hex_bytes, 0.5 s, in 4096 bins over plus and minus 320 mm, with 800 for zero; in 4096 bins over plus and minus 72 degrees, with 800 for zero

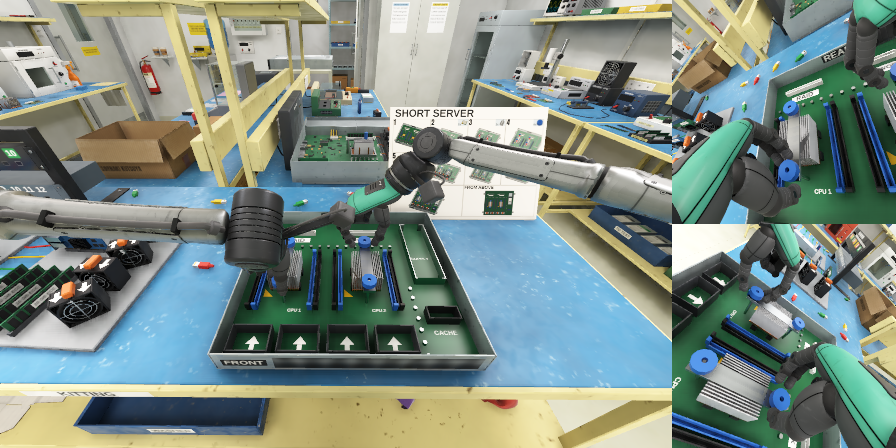R 57 348 393, 1 100 0, -99 1 10, 31, tips 15 24 124, 24 69 125, 7 70 125, -10 40 64, -21 39 59. L -101 349 290, 3 100 0, 40 -1 -91, 30, tips 15 -24 125, 23 -70 126, 6 -70 126, -10 -41 63, -22 -40 57. Base. Camera 432, 0 61 79, 100 0 0

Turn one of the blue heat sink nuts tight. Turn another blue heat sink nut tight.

7F37EA80B7FA7F91E4AEF8008008008008008008008008008008008068008008008007F88068038011D9AF580080080080080080080080080080080680D802801814800800800
